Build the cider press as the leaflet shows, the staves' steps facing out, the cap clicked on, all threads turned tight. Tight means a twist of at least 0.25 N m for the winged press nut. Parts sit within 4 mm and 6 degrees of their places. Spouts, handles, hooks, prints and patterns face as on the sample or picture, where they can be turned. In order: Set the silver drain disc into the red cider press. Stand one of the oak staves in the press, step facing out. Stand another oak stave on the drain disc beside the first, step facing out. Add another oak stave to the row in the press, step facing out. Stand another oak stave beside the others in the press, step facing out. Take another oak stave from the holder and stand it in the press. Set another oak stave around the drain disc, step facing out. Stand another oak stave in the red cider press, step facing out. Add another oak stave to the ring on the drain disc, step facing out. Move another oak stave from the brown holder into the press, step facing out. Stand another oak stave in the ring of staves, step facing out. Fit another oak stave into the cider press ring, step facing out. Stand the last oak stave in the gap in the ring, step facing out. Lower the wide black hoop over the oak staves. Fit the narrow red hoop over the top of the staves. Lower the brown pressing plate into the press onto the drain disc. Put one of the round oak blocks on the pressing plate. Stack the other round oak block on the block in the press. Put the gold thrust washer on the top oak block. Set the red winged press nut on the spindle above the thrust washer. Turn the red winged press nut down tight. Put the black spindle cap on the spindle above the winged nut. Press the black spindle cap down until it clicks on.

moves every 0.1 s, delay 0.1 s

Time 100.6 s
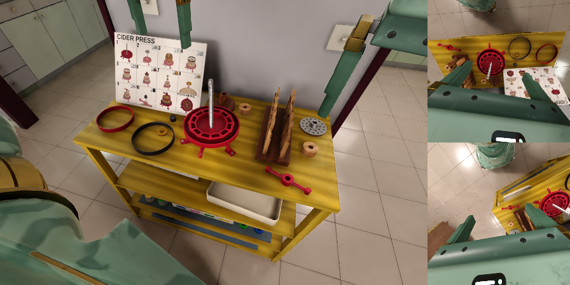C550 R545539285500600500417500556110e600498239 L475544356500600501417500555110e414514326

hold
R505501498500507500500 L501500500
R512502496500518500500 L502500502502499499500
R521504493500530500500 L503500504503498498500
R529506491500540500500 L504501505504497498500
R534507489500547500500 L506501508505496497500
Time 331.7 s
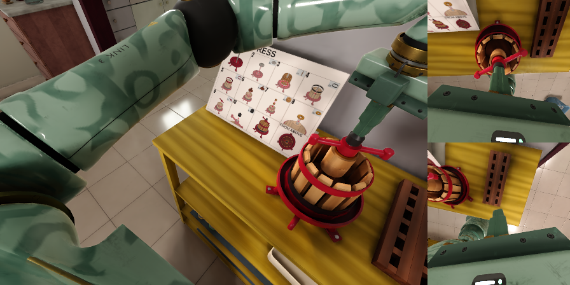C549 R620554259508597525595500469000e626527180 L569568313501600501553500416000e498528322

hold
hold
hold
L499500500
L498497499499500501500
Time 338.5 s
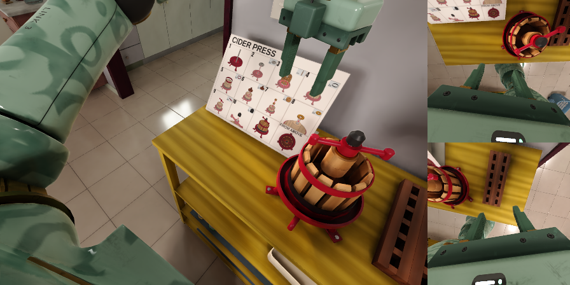C550 R620554259508597524595500469060e626527179 L538550325501600501553500415060e469517333

hold
hold
hold
hold
hold
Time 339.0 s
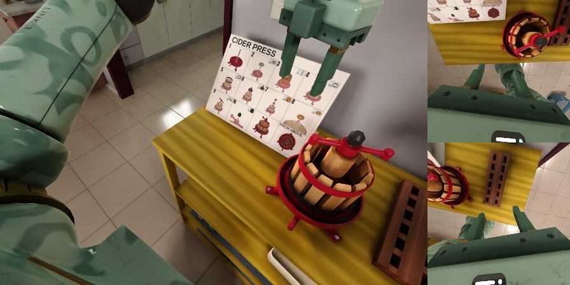C550 R620554259508597524595500469060e626527179 L538550325501600501553500415060e469517333

done
